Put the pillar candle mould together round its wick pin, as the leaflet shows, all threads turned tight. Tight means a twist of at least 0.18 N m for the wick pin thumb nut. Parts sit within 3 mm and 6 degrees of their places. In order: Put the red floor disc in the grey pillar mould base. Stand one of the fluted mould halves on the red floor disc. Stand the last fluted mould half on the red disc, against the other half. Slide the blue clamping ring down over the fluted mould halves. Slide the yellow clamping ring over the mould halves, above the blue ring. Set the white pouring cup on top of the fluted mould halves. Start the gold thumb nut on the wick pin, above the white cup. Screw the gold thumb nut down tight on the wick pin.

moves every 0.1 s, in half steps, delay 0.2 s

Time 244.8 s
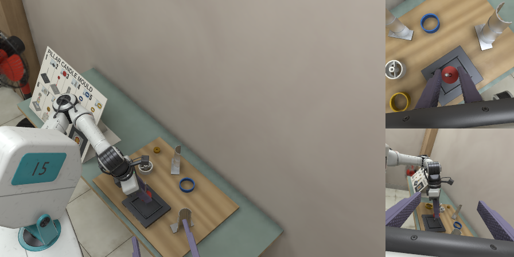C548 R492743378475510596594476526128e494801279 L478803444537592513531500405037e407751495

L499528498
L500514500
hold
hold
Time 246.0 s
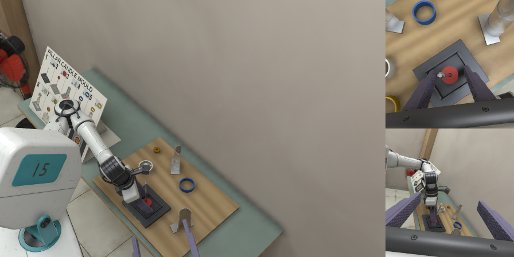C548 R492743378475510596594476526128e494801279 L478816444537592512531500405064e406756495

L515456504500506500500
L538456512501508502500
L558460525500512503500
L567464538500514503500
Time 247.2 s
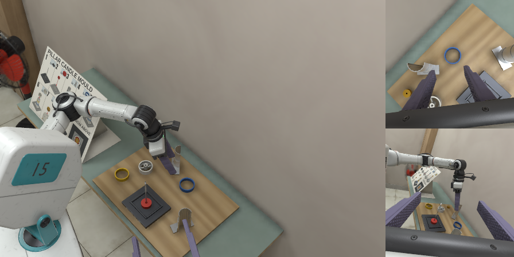C548 R492743378476510596594476526128e494801279 L500790471535594503508500400064e408747494

L527496567500510500500
L518498549500506500500
L511500529503504500500
hold
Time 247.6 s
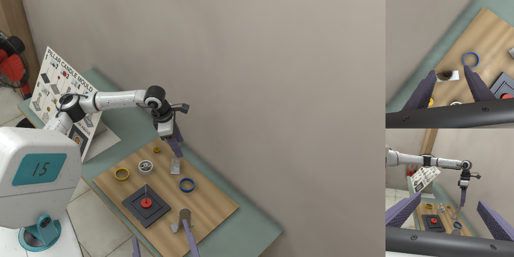C548 R492743378476510596594476526128e494801279 L506788487534594499500499400064e411747493

L501500502
hold
hold
L500520500
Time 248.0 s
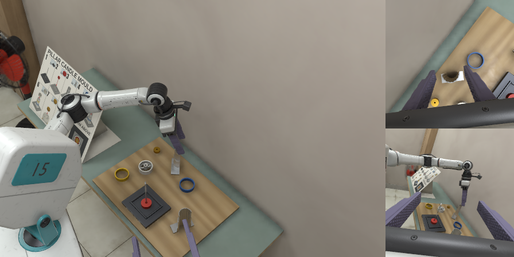C548 R492743378475510596594476526128e494801279 L507788490534594500498500400064e412746492

L500538500
L500546500
L501542502
L500538500
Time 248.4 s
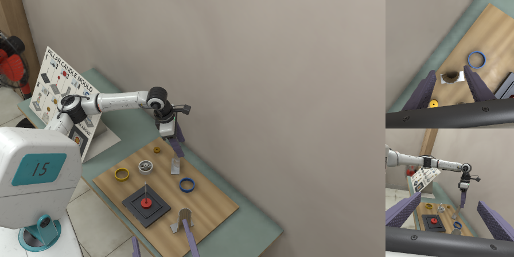C548 R492743378475510596594476526128e494801279 L507793490534594500498501400064e412748493

L500530500
L500518500
hold
hold
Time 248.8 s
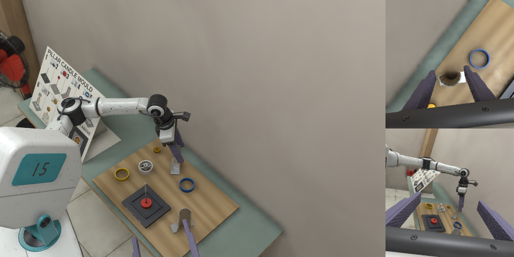C548 R492743378475510596594476526128e494801279 L507801490534594500498501400064e411752494

hold
L500500500500500500475
hold
hold
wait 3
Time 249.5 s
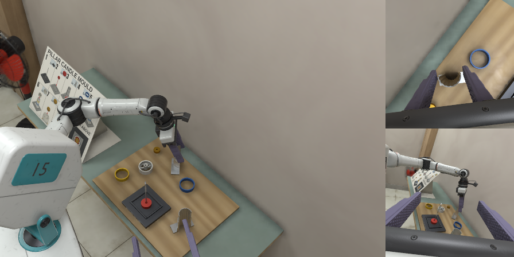C548 R492743378475510596594476526128e494801279 L507801490534594500498501400047e410752494

L500488500
L500468500
L499444498499496498500
L496424495500488500500
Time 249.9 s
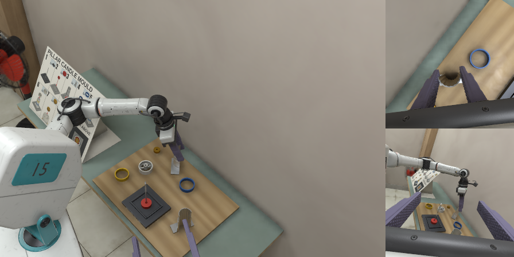C548 R492743378475510596594476526128e494801279 L507801490534594500498500400045e411752494

L487418482500484500500
L475420462500482500500e493458497
L465426449500480500500
L461430442500482500500
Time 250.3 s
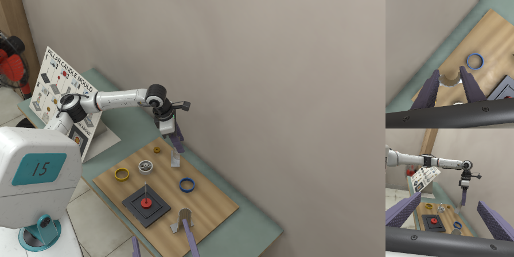C548 R492743378475510596594476526128e494801279 L506787489534594502504500400045e412746493

L459432441498482501500
L459430441498482501500
L459436436498482501500
L456446433498480501500e502458486
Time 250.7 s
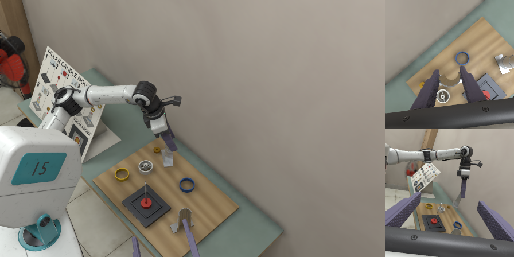C548 R492743378475510596594476526128e493801279 L499771478534594507519500402045e409737492

L453462428501480502500e493446483
L448480422501482502500e489452485
L446494418498482501500e488454484
L444502419498480501500e492456481
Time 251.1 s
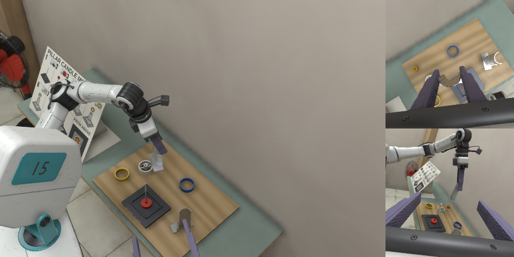C548 R492743378475510596594476526128e493801279 L487757461532594513535501406045e409727489

L450522428498480501500
L463552445498478501500
L478578466498478501500
L491594487498480501500
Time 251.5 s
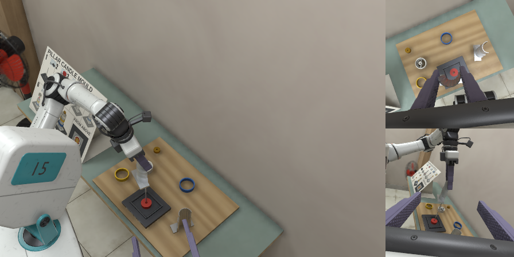C548 R492743378475510596594476526128e493801279 L475758444530594518549501413045e408719485

L497598500498482501500
L500594503498482501500
L500578500500486500500e514520505
L499556498500490500500
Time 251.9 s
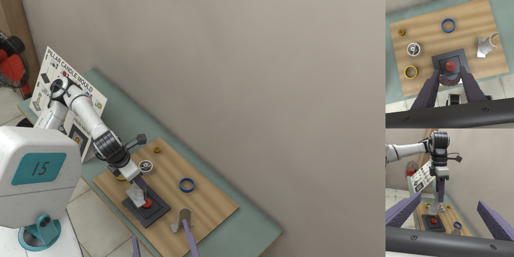C548 R492743378475510596594476526128e493801279 L472778439527594522562501422045e412723486

L497530500
L498512501500498500500
hold
hold
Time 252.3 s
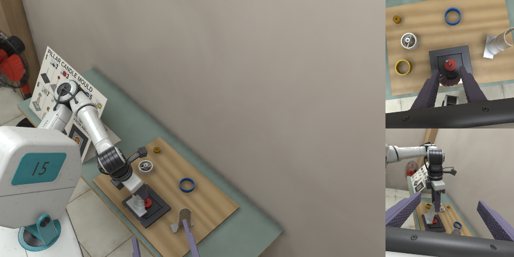C548 R492743378475510596594476526128e493801279 L472791440525594524568501427045e415727487

hold
L513508511
L522516521500498500500
L521516519
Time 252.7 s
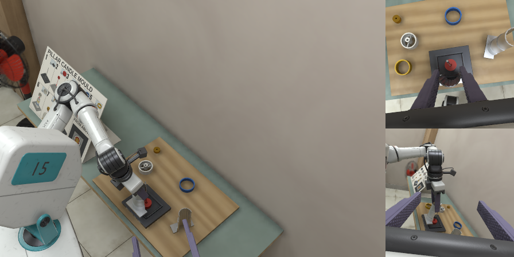C548 R492743378475510596594476526128e493801279 L473792440525594524569500427045e415727487

L514510512
L507510507
L506510505
L502510503
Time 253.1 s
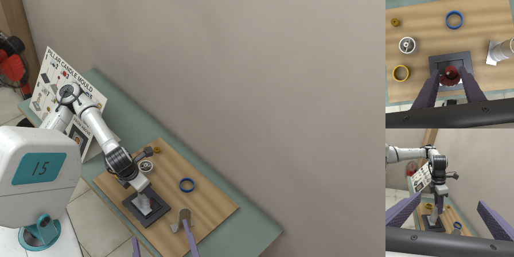C548 R492743378475510596594476526128e493801279 L477795444524594524569501428045e415730487

L500510500
L500506500
hold
hold
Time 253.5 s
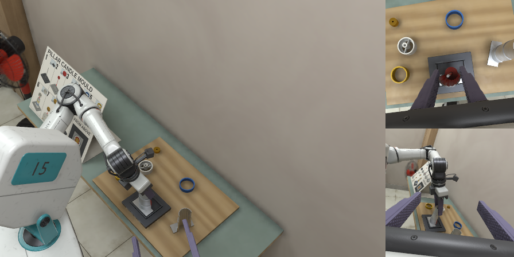C548 R492743378475510596594476526128e493801279 L477797444525594524569501428045e416731488

L500500500500500500519
hold
hold
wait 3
L500488500497498500500
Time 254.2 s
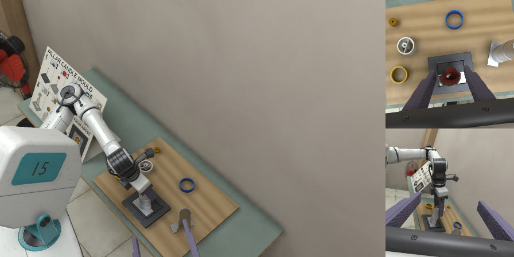C548 R492743378475510596594476526128e493801279 L477798444524594524569501428064e416732488

L499468498497494500500
L497444500496480501500
L497422500490462503500
L508418494485450503500
